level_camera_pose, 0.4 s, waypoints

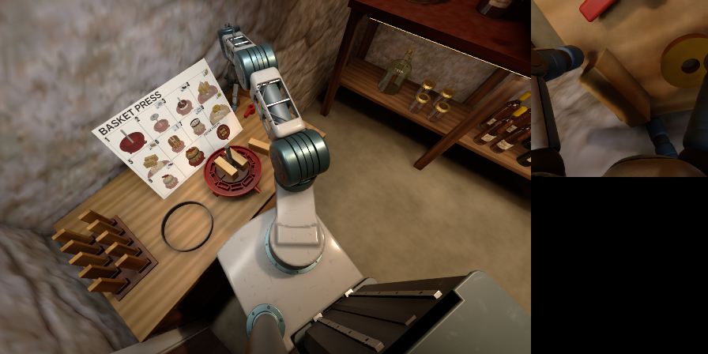R -96 698 839, 8 97 22, -94 0 35, 103, tips 0 -61 157, 124 0 138, 0 61 157, -124 0 138. Base. Camera 738, 0 88 47, 100 0 0
R476674460508597522406500535103t500500500i500500500m500500500r500500500 B500500500

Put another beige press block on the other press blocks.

R476674460508597522406500535090t500507500i500500499m500491500
